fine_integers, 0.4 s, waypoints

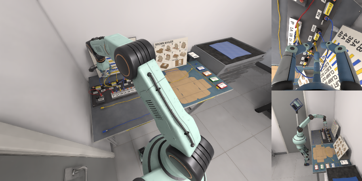R 632 217 206, 17 -3 -98, 98 -13 18, 27, tips 0 -22 147, 19 10 147, -18 11 147. Base. Head -20 53. Camera 38 184 709, 56 -21 -80, -34 -94 0
63245,21666,20557,22580,19762,1689,2707,0,-2175,14681,1854,1044,14672,-1846,1117,14699,0,0,0,-3503,9262

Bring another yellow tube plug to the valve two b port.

59560,13740,20703,18403,25807,-777,2708,0,-2177,14685,1845,1035,14675,-1908,1134,14711,3,9,1,-3497,9262
